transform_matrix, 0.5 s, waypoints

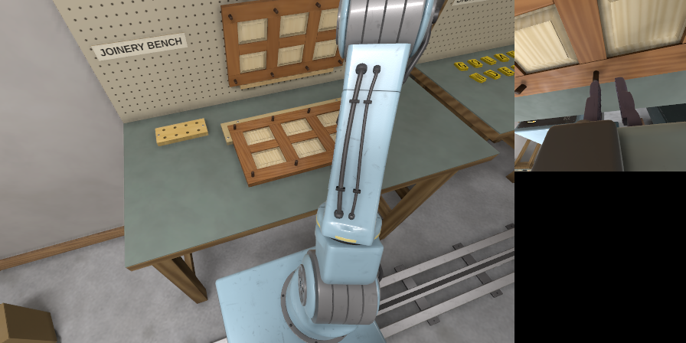R 426 -251 61, 1 0 -100, 0 -100 0, 20. Base. Camera 10 162 634, 56 -19 -80, -31 -95 0
matrix: 1.000 0.003 0.006 0.426 0.003 -1.000 0.003 -0.251 0.006 -0.003 -1.000 0.061; gripper: 0.020
base: 0.000 0.000 0.000

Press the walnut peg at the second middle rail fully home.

matrix: 1.000 0.003 0.003 0.427 0.003 -1.000 0.005 -0.246 0.003 -0.005 -1.000 0.042
